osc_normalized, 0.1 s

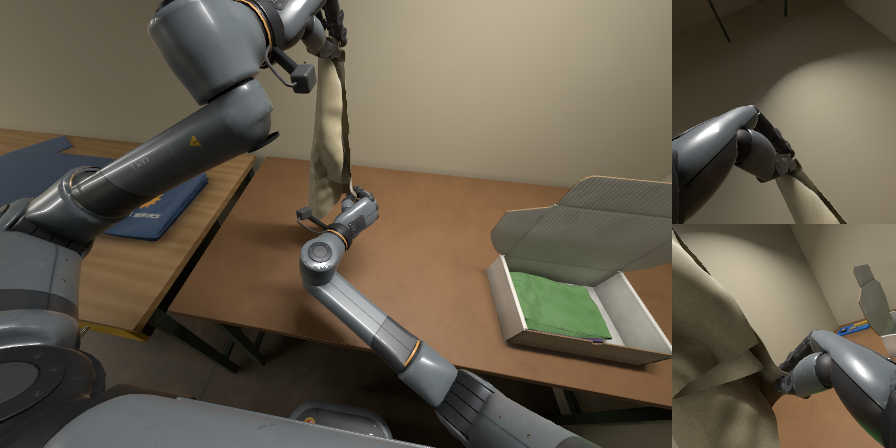R 589 34 219, 94 21 -27, 29 -91 29, 0, tips 16 40 125, 24 52 125, 6 50 126, -13 48 121. L 581 80 532, 75 -31 -58, -54 22 -81, 0, tips 16 -34 124, 24 -49 124, 6 -52 127, -13 -48 121. Base. Head 9 49. Camera 128 12 626, 65 10 -75, 15 -99 0

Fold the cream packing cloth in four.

[0.003, -0.079, 0.012, -0.105, 0.011, 0.025, 1.00, 0.000, 0.000, 0.000, 0.000, 0.000, 0.000, 0.000, 0.000, 0.000, 0.000, 0.000, 0.000, -0.001, 0.053, -0.032, 0.005, 0.015, -0.006, 1.00, 0.000, 0.000, 0.000, 0.000, 0.000, 0.000, 0.000, 0.000, 0.000, 0.000, 0.000, 0.000, 0.000, 0.000, 0.000, 0.000, 0.000]
